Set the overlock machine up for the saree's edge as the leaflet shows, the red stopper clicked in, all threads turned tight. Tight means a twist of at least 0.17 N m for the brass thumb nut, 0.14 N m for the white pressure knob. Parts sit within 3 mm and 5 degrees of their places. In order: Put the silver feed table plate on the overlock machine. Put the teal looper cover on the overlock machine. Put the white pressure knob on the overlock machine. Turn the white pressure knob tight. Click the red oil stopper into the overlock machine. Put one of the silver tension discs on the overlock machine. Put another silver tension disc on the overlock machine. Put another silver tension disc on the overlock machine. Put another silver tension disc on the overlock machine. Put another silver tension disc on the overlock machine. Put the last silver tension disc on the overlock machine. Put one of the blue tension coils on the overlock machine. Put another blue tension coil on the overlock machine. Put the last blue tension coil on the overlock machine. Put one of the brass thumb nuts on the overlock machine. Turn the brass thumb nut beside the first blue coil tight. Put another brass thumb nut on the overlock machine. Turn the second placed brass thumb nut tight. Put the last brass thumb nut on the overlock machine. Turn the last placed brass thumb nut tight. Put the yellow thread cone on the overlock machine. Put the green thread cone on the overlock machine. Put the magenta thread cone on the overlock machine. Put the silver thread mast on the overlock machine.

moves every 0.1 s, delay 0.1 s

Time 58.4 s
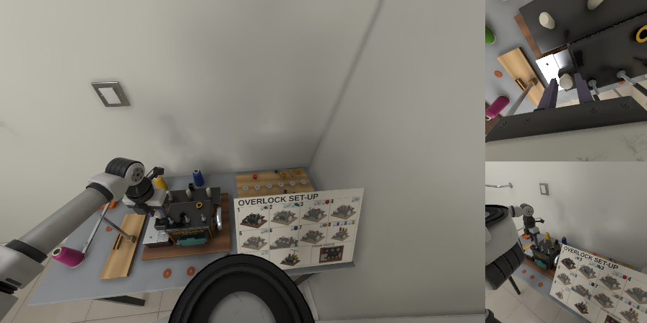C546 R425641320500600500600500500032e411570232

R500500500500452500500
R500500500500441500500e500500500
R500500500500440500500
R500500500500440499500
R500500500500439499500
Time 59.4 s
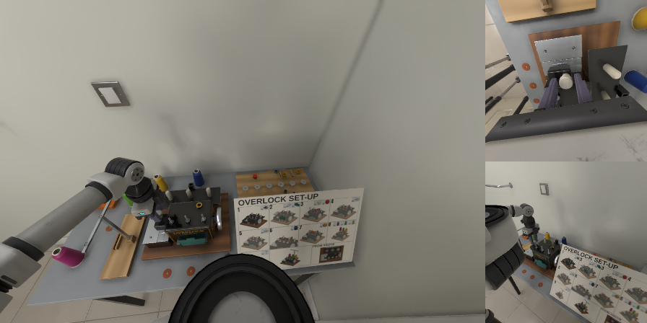C546 R425640320500600500457500590032e411566233

R500500500500440500500e500499499
R500500500500439500500
R500500500500439500500
R500500500500439500500
R500500500500439500500
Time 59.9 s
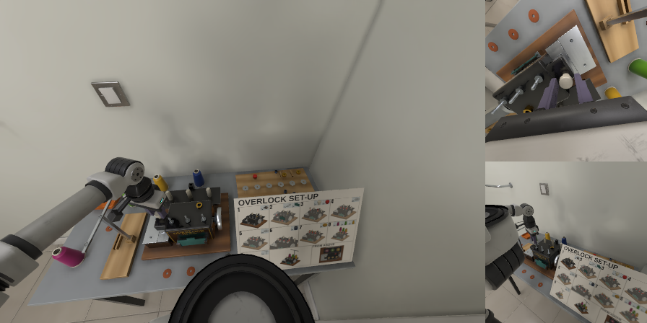C546 R425640320500600500400500501032e411564234

R500500500500439500500
R500500500500439500500
R500500500500440500500
R500500500500440500500
R500500500500439500500e501495501
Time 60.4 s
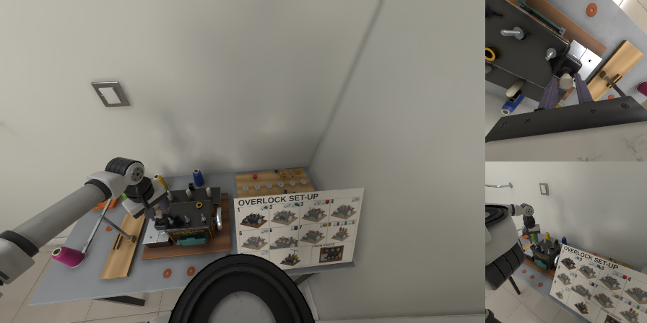C546 R425640320500600500456500410032e412560234

R500500500500439500500
R500500500500439500500
R500499500500443500468
R500499500500464500500
R500500500500487500500
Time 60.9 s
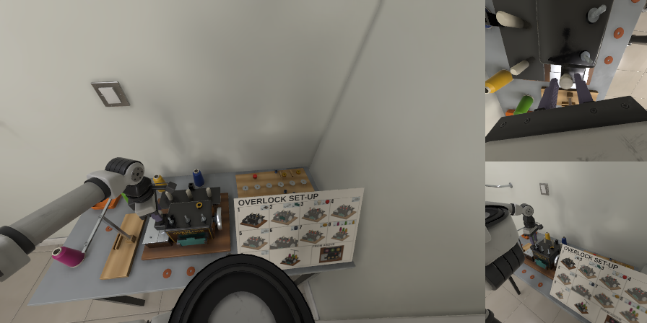C546 R425640320500600500559500419025e413556235

hold
hold
hold
R500501500500524500500
R500501500500547500500
R500501500500556500500e498510499
